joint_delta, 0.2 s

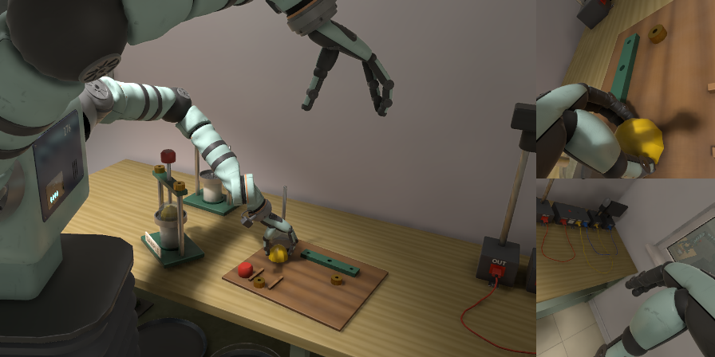R joints 128 56 -92 86 -109 92 -150, 510 -108 558, 0 0 -100, 100 0 0, 81, tips 13 -10 103, 18 89 104, 3 90 105. L joints 46 71 -82 97 36 -43 96, 462 373 35, 0 0 -100, -99 -14 0, 43, tips 13 -11 105, 20 -66 105, 6 -66 106. Torso joints 390. Base. Camera 392 -763 723, 3 92 -39, 100 -1 4

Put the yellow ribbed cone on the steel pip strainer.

R501501500502500500501500 L510554497584516445557486t500488499i499505499m500507499 B500500500
